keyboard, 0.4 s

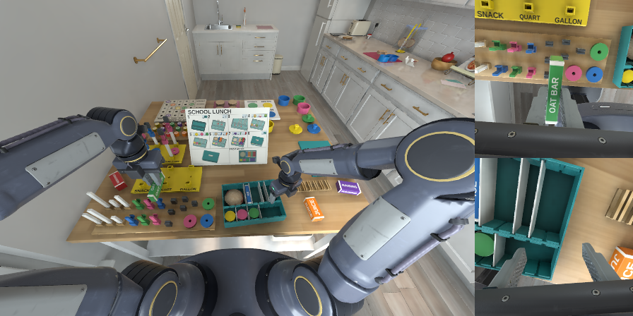R 180 605 316, 0 100 0, 90 0 44, 75. L -269 433 280, 0 100 -1, 100 0 2, 17. Base. Head -2 49. Camera 693, 0 75 66, 100 0 0

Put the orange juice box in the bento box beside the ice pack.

R> d91 f1 s15 e13 x6 L> x3
